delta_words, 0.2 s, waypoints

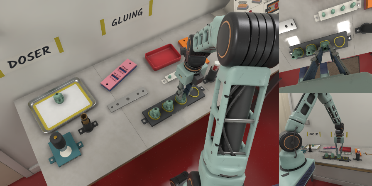R 193 836 533, -1 100 1, 85 0 53, 26. Base. Camera 906, 1 84 54, 100 -1 0

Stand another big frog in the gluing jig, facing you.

R right 1 down 4 away 1 tipaway 0 open 14 B500500500
